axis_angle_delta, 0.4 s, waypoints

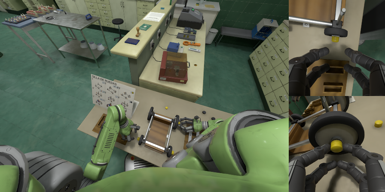R 290 -317 51, 30 82 -49, 84 -47 -26, 21, tips 18 -18 146, 18 18 146, -18 7 143, -18 -7 143. L 256 52 123, -19 -18 -96, -91 41 11, 29, tips 18 22 146, 18 -23 147, -18 -22 146, -18 23 147. Base. Head -8 56. Camera 101 -11 795, 55 -8 -83, -14 -99 0

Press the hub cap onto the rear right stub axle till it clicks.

right position: 0.0 0.1 0.0; rotation: -0.90 0.38 0.19 0.1; gripper: 2.4; thumb: 0.0 -0.2 0.0; index: 0.0 0.2 0.0; middle: 0.0 0.9 0.2; ring: 0.0 -0.9 0.2
left position: 0.0 0.0 0.0; thumb: 0.0 0.0 0.0; index: 0.0 0.0 0.0; middle: 0.0 0.0 0.0; ring: 0.0 0.0 0.1
base: 0.0 0.0 0.0
head: 0.1 0.0
